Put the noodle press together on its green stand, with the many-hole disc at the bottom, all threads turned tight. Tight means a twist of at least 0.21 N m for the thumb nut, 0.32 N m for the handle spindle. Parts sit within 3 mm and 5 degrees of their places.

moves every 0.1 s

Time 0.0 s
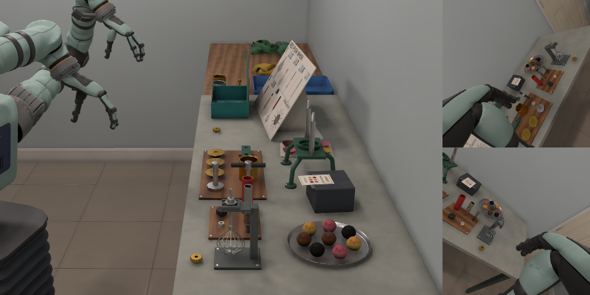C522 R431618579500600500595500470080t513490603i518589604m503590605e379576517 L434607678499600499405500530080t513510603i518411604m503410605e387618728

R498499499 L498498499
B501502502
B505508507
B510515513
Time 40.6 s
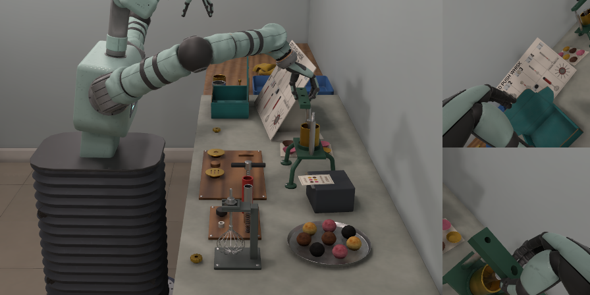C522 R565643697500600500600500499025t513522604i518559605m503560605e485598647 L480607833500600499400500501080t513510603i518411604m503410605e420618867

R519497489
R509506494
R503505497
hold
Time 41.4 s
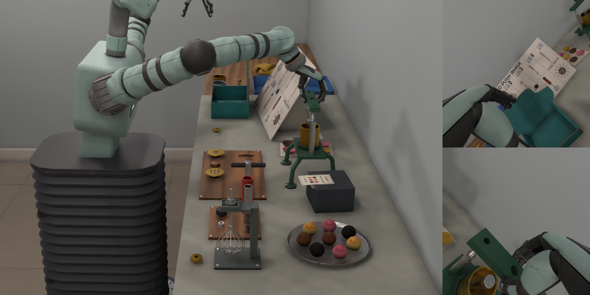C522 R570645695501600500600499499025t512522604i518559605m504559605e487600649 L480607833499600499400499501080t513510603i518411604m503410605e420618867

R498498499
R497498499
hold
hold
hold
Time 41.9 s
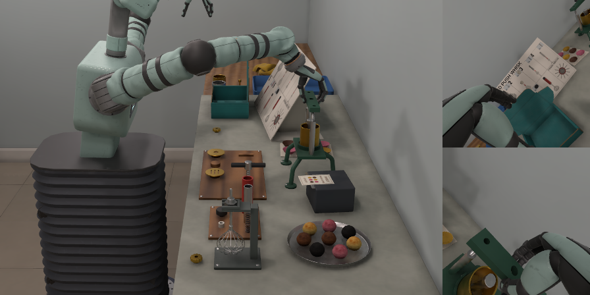C522 R569645695501600500600499499025t512522604i518559605m504559605e487600648 L480607833499600499400499501080t513510603i518411604m503410605e420618867

R499498499499501500500
R499499500497503499500t502518495m500493497
R498500500
R498501500
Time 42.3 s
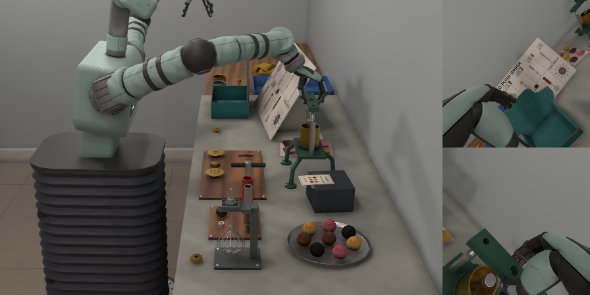C522 R569646695501600497600499496025t512521604i518559605m504559605e487600650 L480607833499600499400499501080t513510603i518411604m503410605e420618867

R498502499
R498502499
R499504499
R499507499
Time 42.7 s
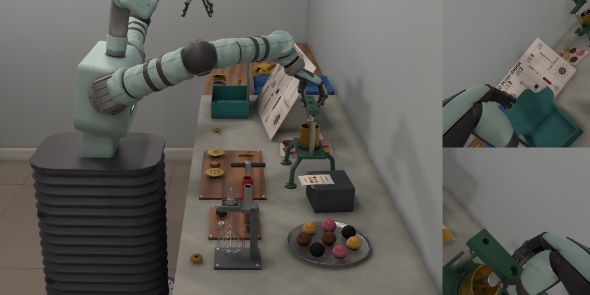C522 R570649695501600497600499496025t512521604i518559605m504559605e488601649 L480607833499600499400499501080t513510603i518411604m503410605e420618867

R498509499
R498510499
R498507499
R498504499
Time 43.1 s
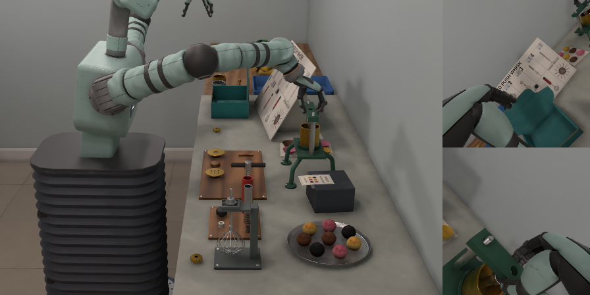C522 R570654695501600497600499496025t512521604i518559605m504559605e488603649 L480607833499600499400499501080t513510603i518411604m503410605e420618867

R498501499
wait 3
R499500499t501509498i500494499m500497499
Rt500501500i500500501m500499500
Rt500499500i500501500m500501500
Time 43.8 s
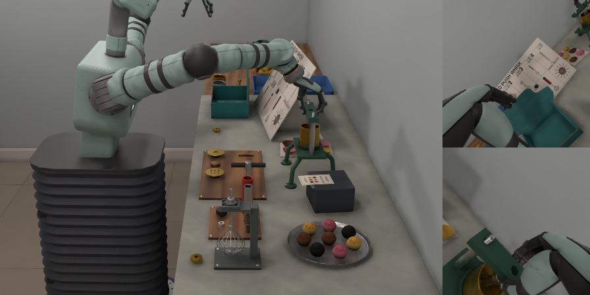C522 R569654695501600497600498496026t512521604i518559605m504560605e488603649 L480607833500600499400500501080t513510603i518411604m503410605e420618867

Rt500498500i500501500m500502500
Rt500498500i500502500m500502500
Rt500498500i500503500m500503500
Rt500494500i500505500m500504500
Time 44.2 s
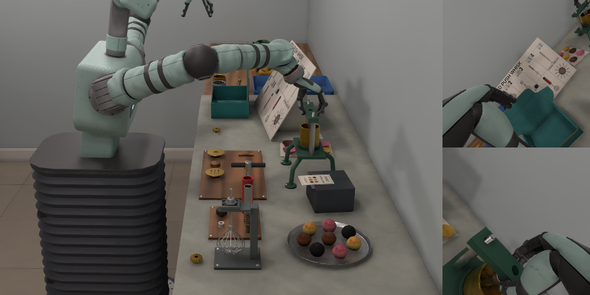C522 R570655695501600497600499496031t512518604i518562605m504562605e488603649 L480607833499600499400499501080t513510603i518411604m503410605e420618867

Ri500503500
Rt501496500i500502500
hold
R499494499
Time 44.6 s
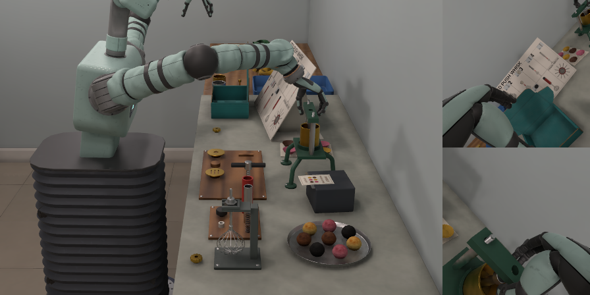C522 R569655695501600497600499496039t512513604i518565605m504565605e488603649 L480607833500600499400500501080t513510603i518411604m503410605e420618867

R498486499
R492482496500501500500
R483485493500503500500
R471489487500506500500
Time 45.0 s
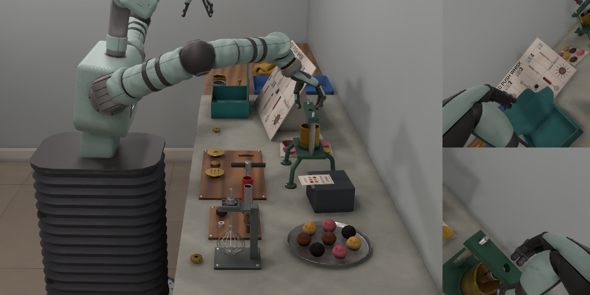C522 R566649694501600497600498494039t513513604i518565605m504566605e486600647 L480607833499600499400499501080t513510603i518411604m503410605e420618867

R461493481501508500500
R456496476501509500500
R454498472500509500500
R454499470500510501500
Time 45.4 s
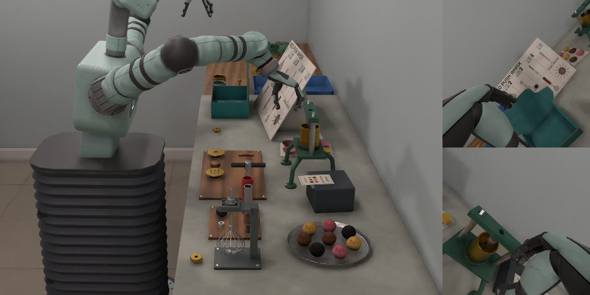C522 R548647684502600497598497481039t513513604i518565605m504566605e474595634 L480607833499600499400499501080t513510603i518411604m503410605e420618867

R455501468500510501500
R457503466500510501500
R459503465501510501500
R460504463501510501500
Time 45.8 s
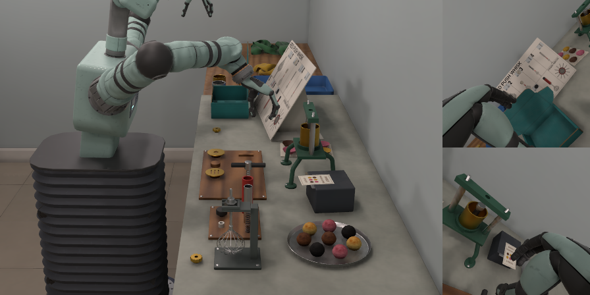C522 R530648670502600498594497467039t513513604i518565605m504566605e459595620 L480607833499600499400499501080t513510603i518411604m503410605e420618867

R462506461500510502500
R464507460500509502500
R466508459500510501500
R467508457500510501500
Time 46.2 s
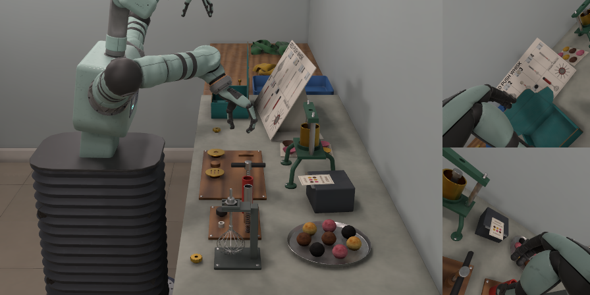C522 R514652653501600499588498453039t513513604i518565605m504566605e441603609 L480607833499600499400499501080t513510603i518411604m503410605e421618867

R469509456500510501500
R471511455500510501500
R473512454500510501500
R475513454500510501500e459531495
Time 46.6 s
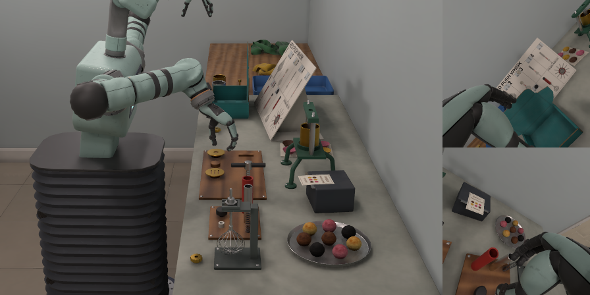C522 R502657633501600500581499441039t513513604i518565605m504566605e422616603 L480607833500600499400500501080t513510603i518411604m503410605e421618867

R477514453499510501500
R480515453499509501500
R481516452500509500500e467511506
R483518452500507500500e471501508
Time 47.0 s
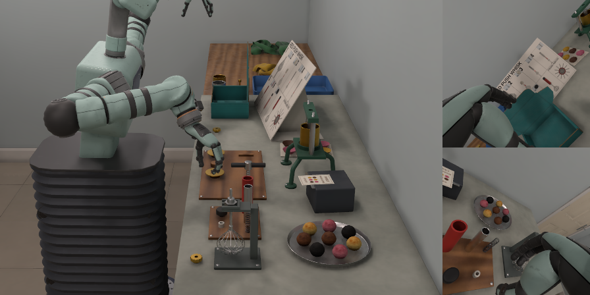C522 R493664612500600500571500430039t513513604i518565605m504566605e405625604 L480607833499600499400499501080t513510603i518411604m503410605e421618867

R486519452e476494508
R488521453e483492507
R490524454500500500500e490491505
R492528456e498493502
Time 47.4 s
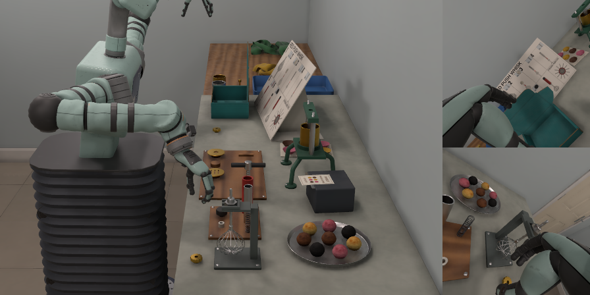C522 R488674592500600501570501428039t513513604i518565605m504566605e398622606 L480607833500600499400500501080t513510603i518411604m503410605e421618867

R495531458e506493499
R497533464e513495496
R498535471e517494495
R499532481e519493495
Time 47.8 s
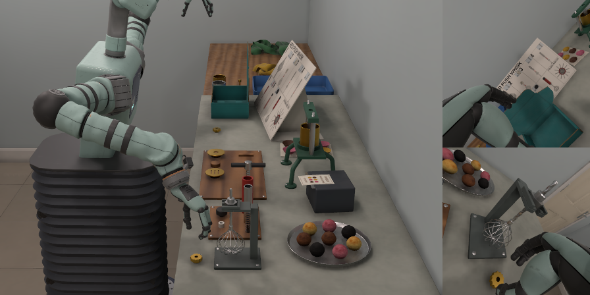C522 R487689575500600501570501428039t513513604i518565605m504566605e402620605 L480607833500600499400500501080t513510603i518411604m503410605e421618867

R499526490e517495496
R499516497e511496498
R499506500e505499499
hold
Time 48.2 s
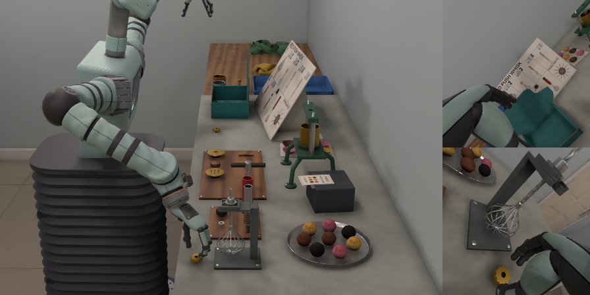C522 R487698573500600501570501428039t513513604i518565605m504566605e407618604 L480607833499600499400499501080t513510603i518411604m503410605e421618867

hold
hold
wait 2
R500499501
hold
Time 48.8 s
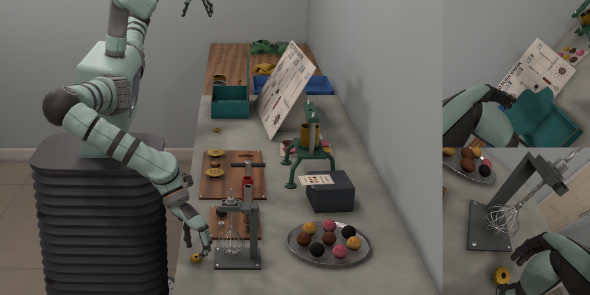C522 R487698573500600500570500428039t513513604i518565605m504566605e407618604 L480607833499600499400499501080t513510603i518411604m503410605e421618867

R500498501
hold
hold
R499504500
R499510499
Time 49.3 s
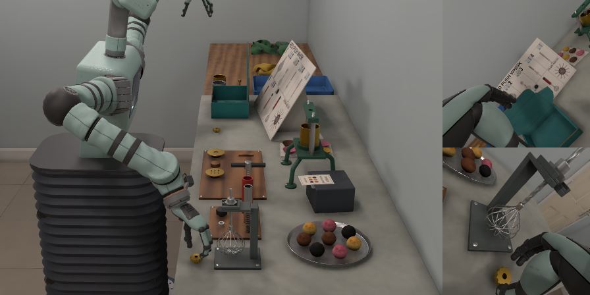C522 R488698573500600500570500428039t513513604i518565605m504566605e408618604 L480607833500600499400500501080t513510603i518411604m503410605e421618867

R499511499
R499509500e510496499
R499506500e509495499
R499503501e506498499
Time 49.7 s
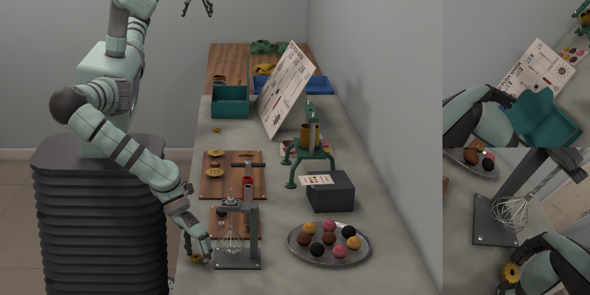C522 R487703573500600501570501428039t513513604i518565605m504566605e412617603 L480607833499600499400499501080t513510603i518411604m503410605e421618867

R499500501
hold
R499499500
hold
Rt500503500i500497500m500498500
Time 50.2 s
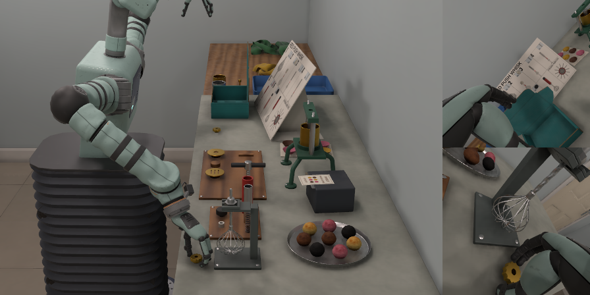C522 R487704573500600500570500428039t513513604i518565605m504566605e412617603 L480607833500600499400500501080t513510603i518411604m503410605e421618867

Rt500509500i500492500m500492500
Rt500512500i500488500m500489500
Rt500505500i500494500m500494500
Rt500504499i500497499m499500500
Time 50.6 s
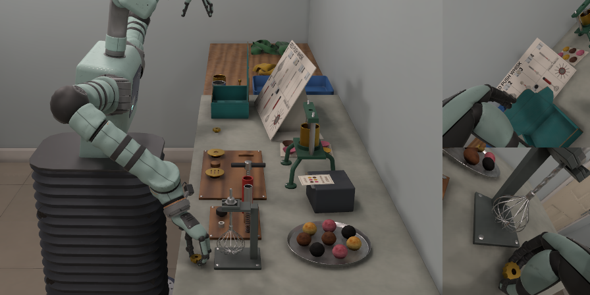C522 R487704573500600500570500428024t513520605i518557606m504558605e412617603 L480607833500600499400500501080t513510603i518411604m503410605e421618867

Rt501508498i500495498m500500499
R499497500t501512497i500493498m500498499
R499488501
R499478503t501507499i499495499
